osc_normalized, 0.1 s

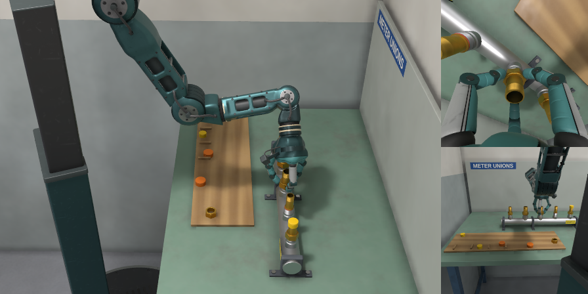R 461 -214 926, -1 0 -100, 23 97 0, 35, tips 0 -26 151, 22 13 152, -21 12 152. Base. Camera -158 -1288 1960, 29 75 -60, 93 -36 0

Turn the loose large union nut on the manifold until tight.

[0.000, 0.000, 0.000, 0.003, -0.002, 0.322, 0.49, 0.000, 0.000, 0.000, 0.000, 0.000, 0.000, 0.000, 0.000, 0.000, 0.000, 0.000, 0.000]
